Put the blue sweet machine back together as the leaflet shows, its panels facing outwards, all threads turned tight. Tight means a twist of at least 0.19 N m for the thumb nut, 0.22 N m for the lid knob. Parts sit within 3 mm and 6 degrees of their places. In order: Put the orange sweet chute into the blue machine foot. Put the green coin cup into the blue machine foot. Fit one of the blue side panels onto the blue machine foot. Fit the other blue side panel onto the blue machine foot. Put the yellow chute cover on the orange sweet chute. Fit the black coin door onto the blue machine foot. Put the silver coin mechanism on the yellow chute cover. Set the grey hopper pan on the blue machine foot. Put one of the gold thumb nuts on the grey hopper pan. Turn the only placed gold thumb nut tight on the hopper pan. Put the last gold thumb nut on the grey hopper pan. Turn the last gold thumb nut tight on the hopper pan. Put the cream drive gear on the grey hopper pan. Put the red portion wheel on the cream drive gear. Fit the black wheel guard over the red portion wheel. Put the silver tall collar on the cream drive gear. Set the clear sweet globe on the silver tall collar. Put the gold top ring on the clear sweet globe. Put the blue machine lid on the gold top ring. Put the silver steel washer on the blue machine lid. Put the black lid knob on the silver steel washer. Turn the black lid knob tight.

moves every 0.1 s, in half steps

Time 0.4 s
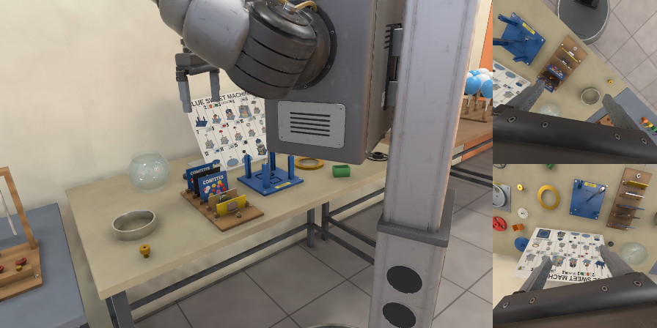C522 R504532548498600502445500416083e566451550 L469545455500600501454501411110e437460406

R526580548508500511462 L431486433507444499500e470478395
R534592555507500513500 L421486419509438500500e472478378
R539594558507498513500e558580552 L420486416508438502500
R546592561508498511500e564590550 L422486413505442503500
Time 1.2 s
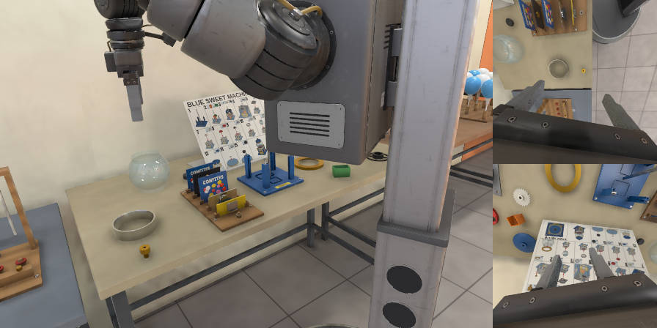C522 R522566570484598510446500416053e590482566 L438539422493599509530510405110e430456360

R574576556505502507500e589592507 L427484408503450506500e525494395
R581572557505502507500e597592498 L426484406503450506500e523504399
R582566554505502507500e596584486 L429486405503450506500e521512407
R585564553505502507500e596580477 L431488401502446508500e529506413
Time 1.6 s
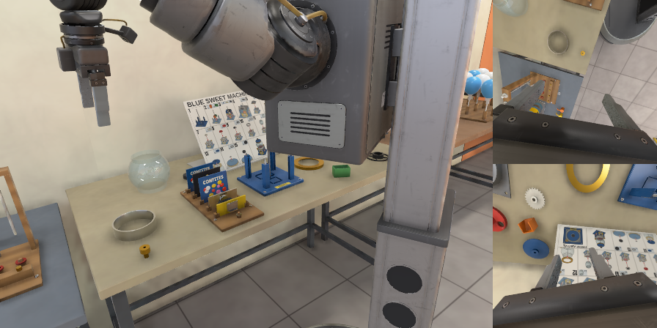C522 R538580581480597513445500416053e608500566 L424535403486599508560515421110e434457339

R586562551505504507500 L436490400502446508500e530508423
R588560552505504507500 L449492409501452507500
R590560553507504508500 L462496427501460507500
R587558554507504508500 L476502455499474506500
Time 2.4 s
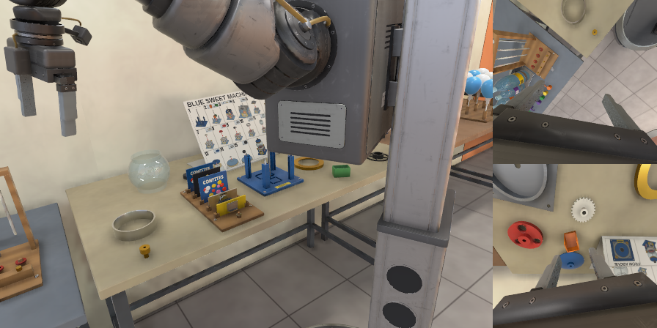C522 R568600600471593522441500419053e636518551 L414534386479598503582519446110e439461324

R515510510
R503502504
hold
hold
hold
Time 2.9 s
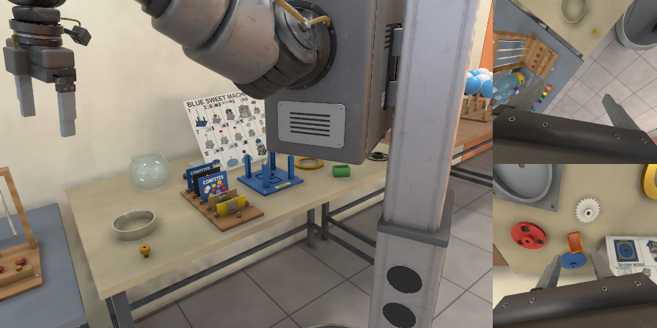C522 R569600601470593522441500419053e637518550 L414534386479598503582519446110e439461324

R500502500 L500500500
hold
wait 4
R500504500
hold
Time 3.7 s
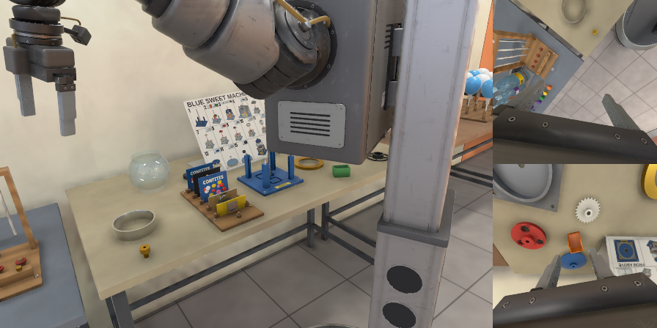C522 R569601601470593522441500419053e637518551 L414534386479598503582519446110e439461324

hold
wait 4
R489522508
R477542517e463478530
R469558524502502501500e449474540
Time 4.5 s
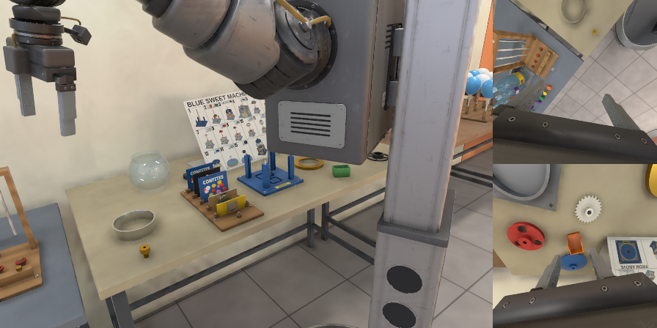C522 R567604603470593522441500420053e633516553 L414534386479598504582520446110e439461324

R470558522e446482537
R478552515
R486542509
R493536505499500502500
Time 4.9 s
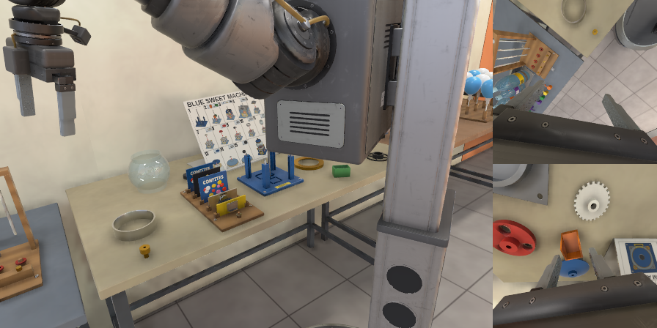C522 R563614606470593523440500420053e624514559 L413534386479598503582519446110e439461324

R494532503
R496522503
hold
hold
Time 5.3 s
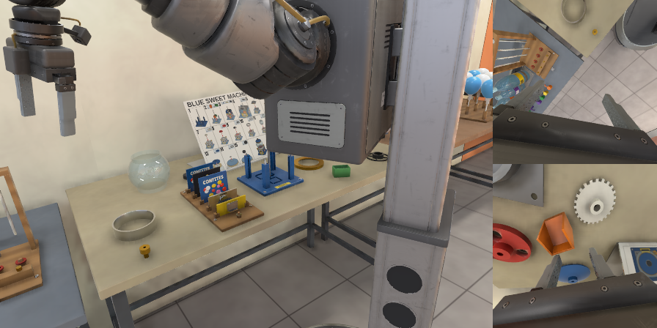C522 R562619607470593522440500420053e621514561 L413534386479598503582519446110e439461324

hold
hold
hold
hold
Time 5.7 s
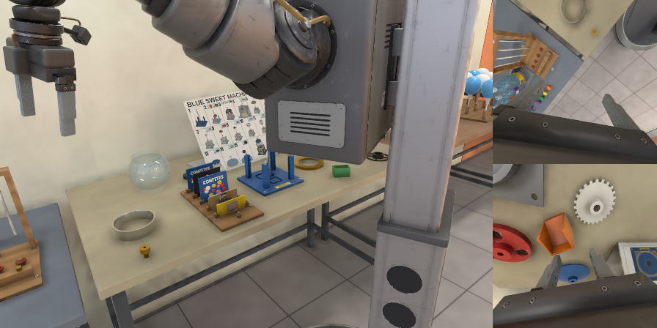C522 R562619607470593522440500420053e621514561 L414534386479598503582519446110e439461324

hold
hold
R504482497
R507464495
R510454494
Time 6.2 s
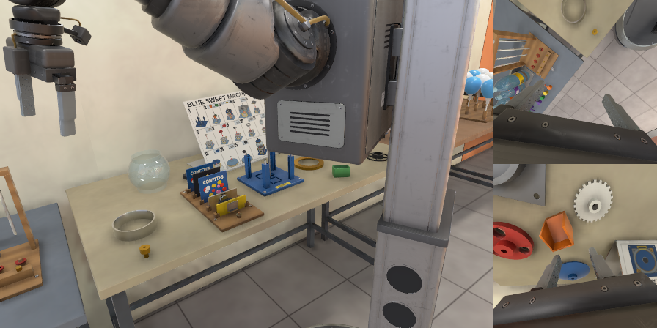C522 R562615606469593522440500420053e624514560 L413534386479598503582519446110e439461324

R513458493500498500500
R521456491500494500500
R534452487500490500500
R560456478500488500500e564500457
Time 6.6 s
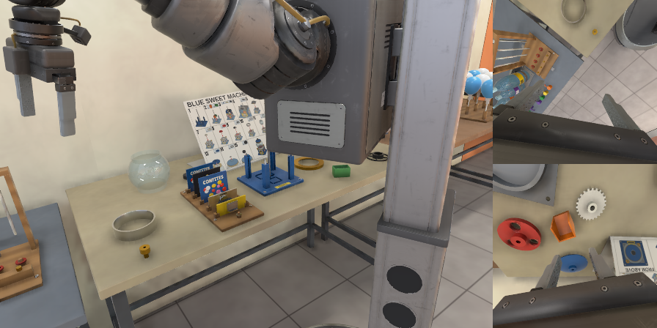C522 R567606604469592522443500418053e632514554 L413534386479598503582519446110e439461324

R576466468500486500500
R574482467499486497500
R555492473498490499500
R531500485500494500500
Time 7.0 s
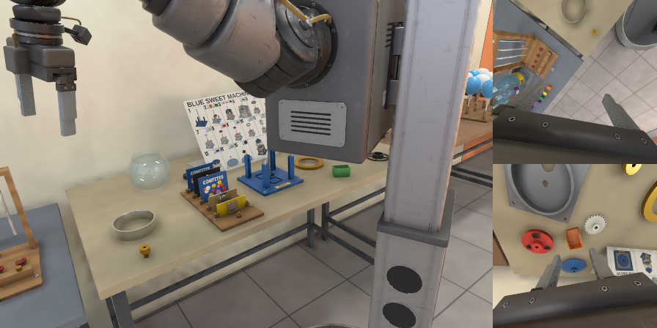C522 R580601598467593519450500413053e643514545 L414534386479598503582520446110e438461324

R513504493
hold
R500502500
hold
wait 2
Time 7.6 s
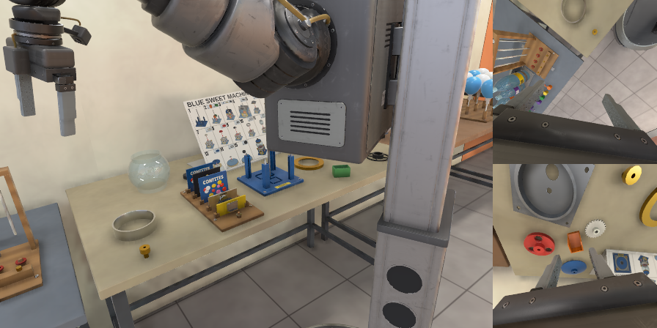C522 R582601598467593519451500413053e645514544 L414534386479598503582519446110e438461324

R487522507
R475542512500498500500
R468556517
R470556518
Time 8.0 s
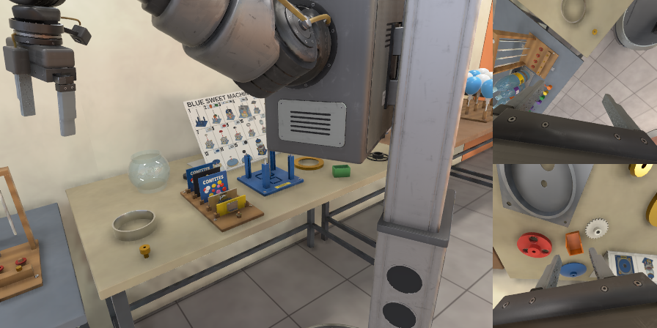C522 R578607600467593518452500412053e640514548 L414534386479598503582519446110e438461324

R479552514
R487542507
R494536503
R495532502
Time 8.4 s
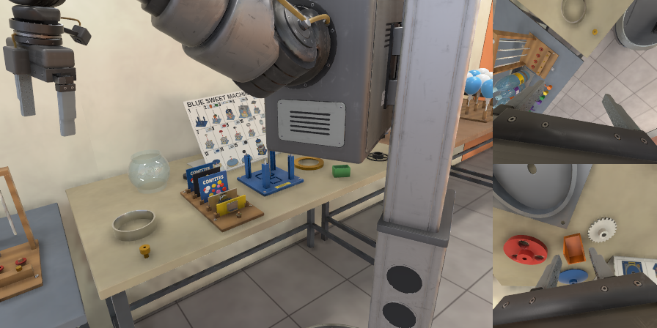C522 R575616602467593518452500412053e633514554 L414534386479598503582519446110e438461324

R496522503
R497510501
hold
hold
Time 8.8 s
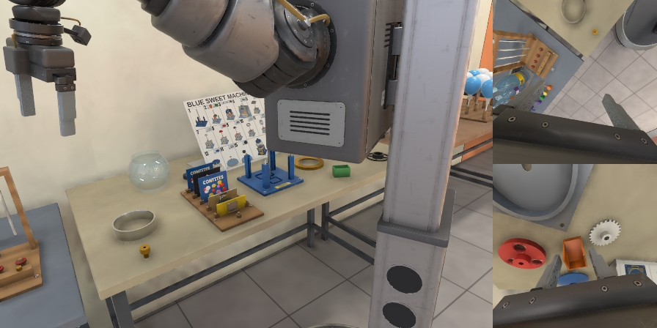C522 R574619602467593518452500412053e631514555 L414534386479598503582519446110e438461324

hold
R500502500498500499477
hold
hold
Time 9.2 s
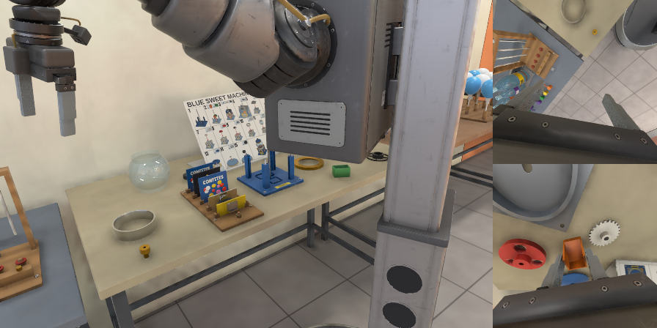C522 R574619602467593517452499412036e631514555 L414534386479598503582519446110e438461324

hold
hold
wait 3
R499484497502490501500
R494464494502476501500
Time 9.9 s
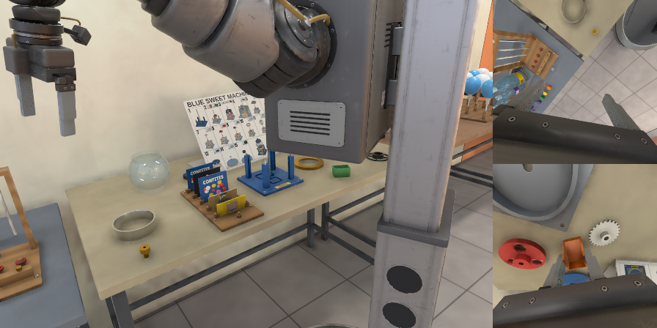C522 R574618602467593517454500411035e631514555 L414534386479598503582519446110e438461324

R487446486500456500500
R475440475498440499500
R460440460498430499500
R444446447500426500500
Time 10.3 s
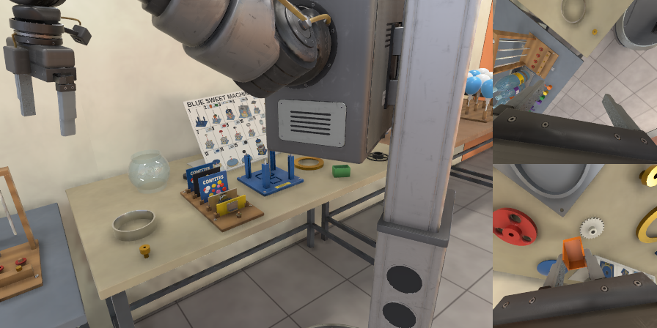C522 R570606598463593505488500401035e633513554 L414534386479598503582519446110e438461324

R432458436500424500500
R428470432500424500500
R434486433498424499500
R443494437498424499500
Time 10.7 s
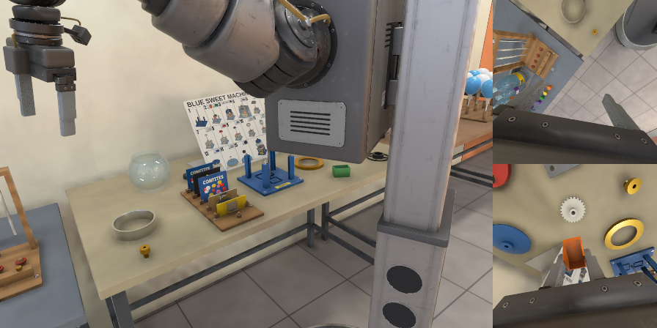C522 R557600585466593486539500408035e625512559 L414534386479598503582519446110e438461324

R452500447500424500500
R458502452500424500500
R466504457500424500500
R471504462500424500500
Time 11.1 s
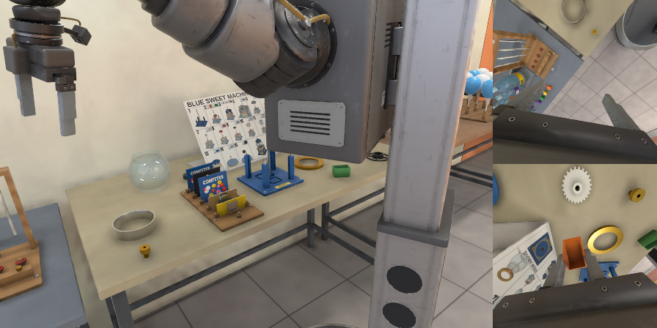C522 R548600575477593471579500439035e612512565 L414534386479598503582519446110e438461324

R475506466500424500500
R479506471498424499500
R481508472498424499500
R484508475500424500500e422490515
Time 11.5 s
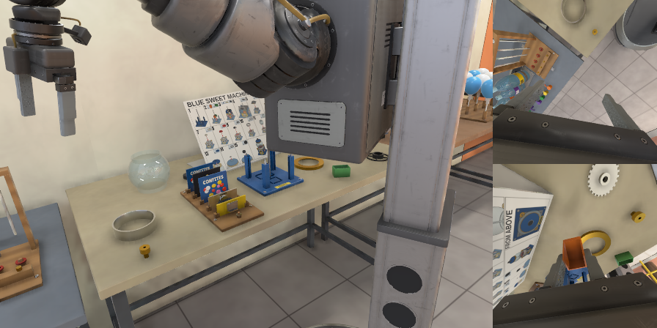C522 R544600569495593463599500487035e597512569 L414534386479598503582519446110e439461324

R486508476500424500500e419478511
R487504482500424500500e420474509
R487504482500424500500
R488506484502426501500
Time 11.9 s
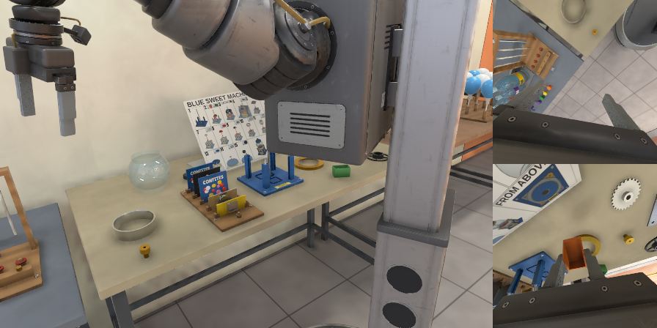C522 R541601565514593465592500538035e581508571 L414534386479598503582519446110e439461324

R491506488500434500500
R493506492500448500500
R496504495500470500500
hold
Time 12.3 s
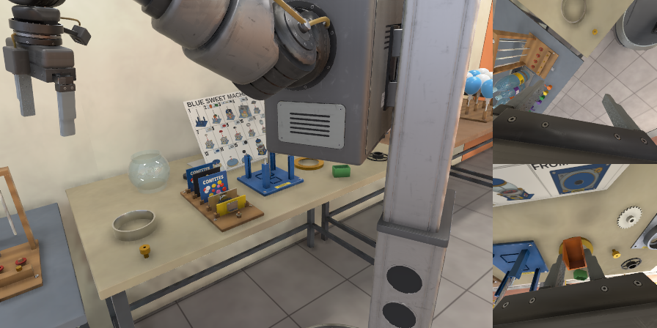C522 R539602563526593473573500569035e572507571 L413534386479598503582519446110e439461324

R500502500500498500500
hold
R500502500
B496500501
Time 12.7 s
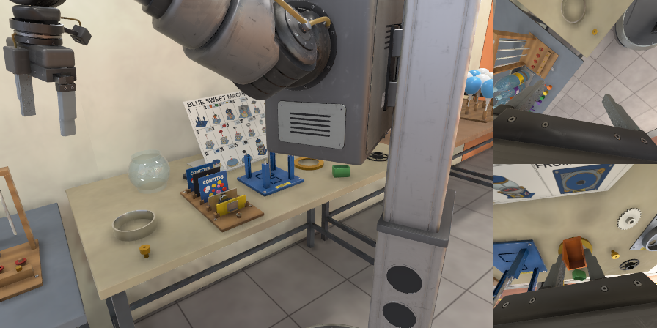C522 R539602563526593473572500569035e572507571 L414534386479598503582519446110e439461324

B485500506
B470500512
B455499518
B445499521
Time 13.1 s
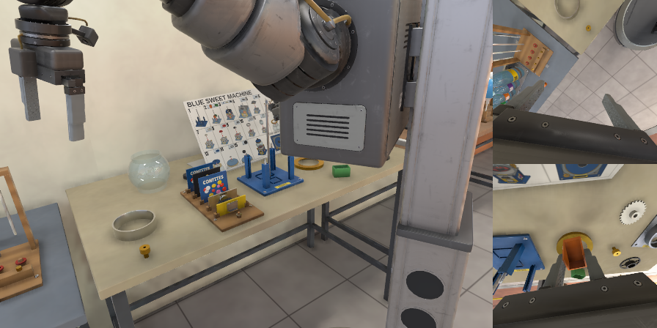C522 R543603557527593474570500571035e577507565 L422535377480598502583519448110e450461315

L509498491 B441499522
B442499520
B449499519
B461499515
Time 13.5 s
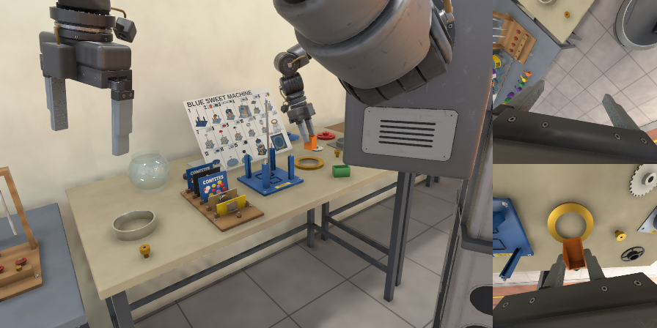C522 R556602543528593476566500576035e588507554 L447534355479598502586520453110e477461296

L495504504 B476500509
hold
hold
hold
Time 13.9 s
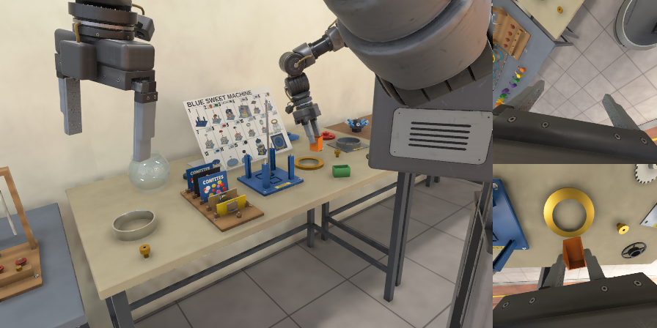C522 R559602540528593476564500577035e591507551 L452534350479598501587520455110e484461292

hold
hold
hold
hold
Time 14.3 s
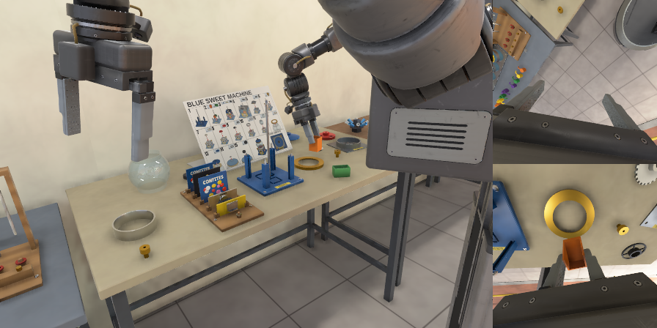C522 R559602540528593476564500577035e590507551 L452534350479598501587520454110e483461292

hold
R494502477500484500500e482486495
R492498448500464500500e464478492
R493486417500448500500e452476488
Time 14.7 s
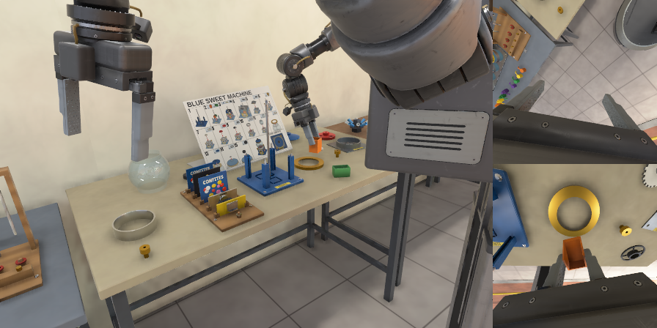C522 R558602536531593479556500583035e587505551 L452534351479598501587519454110e484461292

R494472401500442500500e447472485
R500458395500438500500e435454477
R505450398500438500500e431446472
R506450405498442499500e428454466
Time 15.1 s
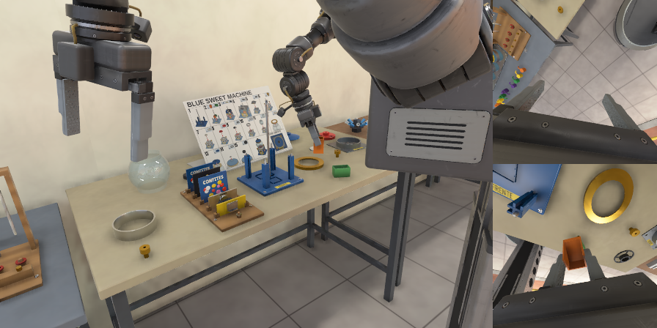C522 R557595516536593494518499598035e575497547 L452534351479598501587519455110e483461292

R497458412498444499500e415454454
R481468422498440499500e396450435
R464476428499436497500e387456423
R450482441499432497500e395470421
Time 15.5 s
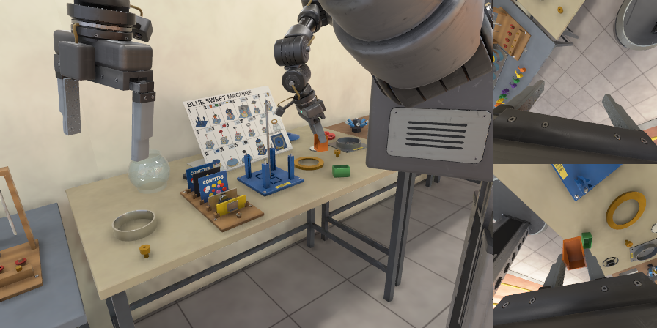C522 R554588501536593509477499597035e556488535 L452534351479598501587519454110e483461292

R441486454500430500500e408474418
R441488470499432502500e427460420
R443492483499436502500e445462429
R446494496500438500500e461474445
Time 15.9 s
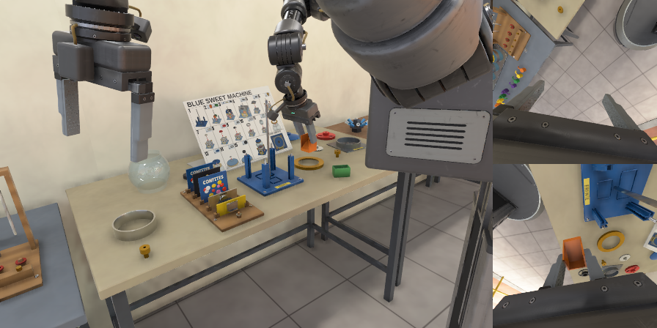C522 R543585494528593524435500576035e540481520 L452534351479598501587519454110e483461292

R446498503500436500500e473486462
R450502509500436500500
R453506516499434502500
R455508521500432500500
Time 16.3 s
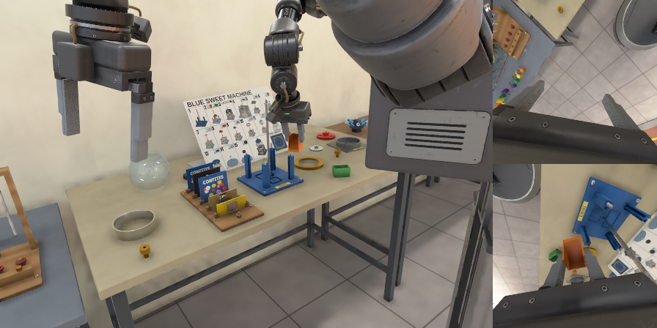C522 R532585495515593534409500541035e536480514 L452534351479598501587519454110e483461292

R458508523500428500500
R460510524500426500500
R463512523499424502500e517506523
R466512525499424502500
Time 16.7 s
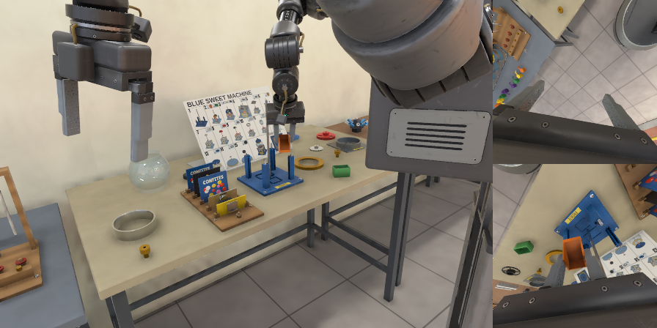C522 R524586500497593537400500493035e538481517 L452534350479598501587519454110e483461292

R470510522499426502500
R476510519500438500500
R481508515502450501500e534524543
R489506508502470501500
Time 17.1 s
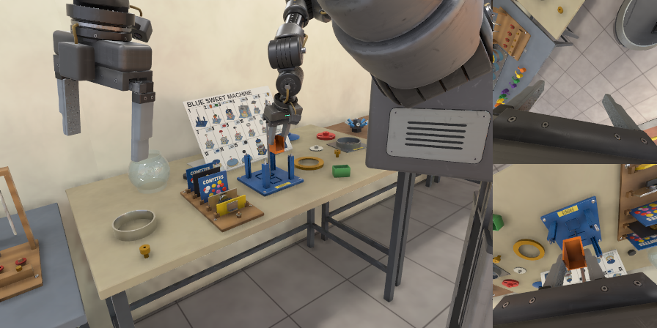C522 R519588504481593532413499451035e545484525 L452534351479598501587519454110e483461292

R496504503500486500500
R500502500500496500500
R500502500
hold
